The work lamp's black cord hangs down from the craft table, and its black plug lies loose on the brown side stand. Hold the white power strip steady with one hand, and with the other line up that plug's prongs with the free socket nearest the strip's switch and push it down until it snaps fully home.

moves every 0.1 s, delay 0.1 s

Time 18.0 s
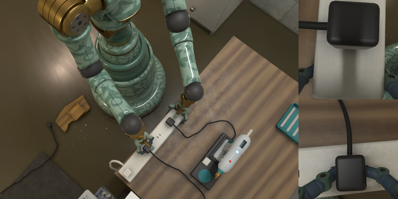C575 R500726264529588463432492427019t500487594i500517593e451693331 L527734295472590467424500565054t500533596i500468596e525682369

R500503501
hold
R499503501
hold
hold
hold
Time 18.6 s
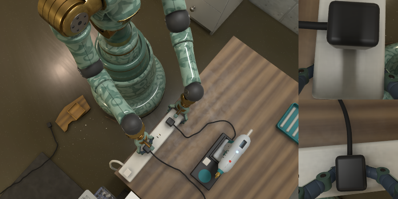C575 R500726264529588463432492427019t500487594i500517593e451693331 L527734295472590467424500565054t500533596i500468596e525682369

hold
hold
hold
R500502501
hold
hold
hold
R500499501500500500500 L500499501500500500500
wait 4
R499503500
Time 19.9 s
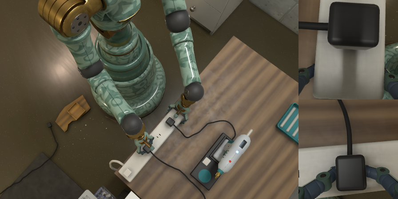C575 R500726264529588463432492427019t500487594i500517593e451693331 L527734295472590467424500565054t500534596i500468596e526682369

R498506500
R498508500
R499509499
R499510499
R499511499i500457456 Lt500478497i500534491
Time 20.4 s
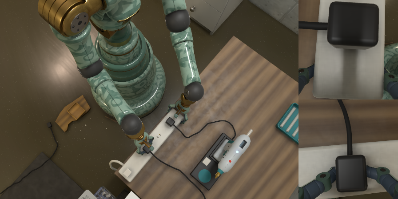C575 R500727264530588463432492427019t500487593i500517593e451693331 L527734295472590467424501565054t500533596i500468596e525682369

R499509500
Rt500531474i500456457
R499505500 Lt500477496i500536490
R499503500
R498501500t500530476
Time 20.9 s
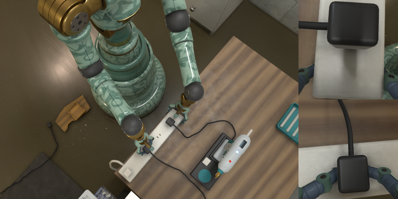C575 R500728264529588463432492427019t500489592i500518593e451693331 L527734295472590467424500565054t500533596i500468597e525682369

R498499501
hold
hold
R499499501 Lt500478497i500534491
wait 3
R500499501
hold
hold
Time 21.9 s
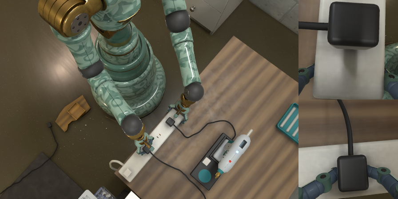C575 R500728264529588463432492427019t500488592i500518594e451693331 L527734295472590467424500565055t500534596i500468597e525682369

hold
Rt500530477i500456458 Lt500479497i500533492
Rt500517492i500468483 Lt500490500i500517499
Rt500499500i500493499 L499499501t500501500i500500501
Rt500498500i500502500 L499498501t500502500i500498500
Rt500497500i500504500 L500498501t500504500i500496500
Rt500497500i500504500 L500497501t500510500i500491500
R499499501t500498500 L500496501t500508500i500491500
R498494502t500496501 L501492502t500504500i500494500
R496488504t500494502i500502501 L502487504
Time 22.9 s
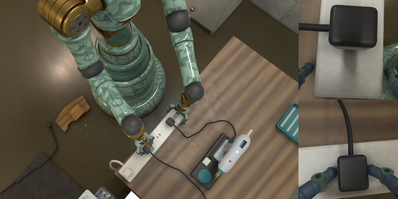C575 R500728264529588463432492427028t500483593i500523595e451693331 L527733295472590467424500565073t500543596i500459597e526682369

R495480506t500493503i500502502 L503480506
R495473507t500494502 L504475506
R495469507i500501501 L505471506
R496468506t500498501 L504469506
R496471505 L503472505
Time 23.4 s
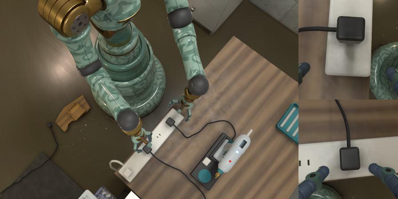C575 R498716266529588463432492427039t500475596i500525596e450693332 L529722297472590467424500565075t500543596i500457597e528683373

R497477504 L502478504
R498487503t500499500 L501487502
hold
hold
hold
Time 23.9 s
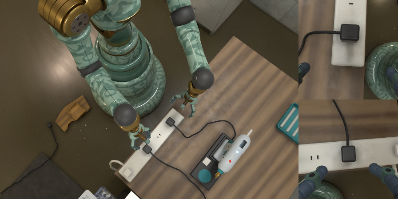C575 R497707268529588463432492427041t500474596i500525597e450693331 L531713298472590467424500565075t500543596i500457597e530683374

hold
hold
L499499502
hold
hold
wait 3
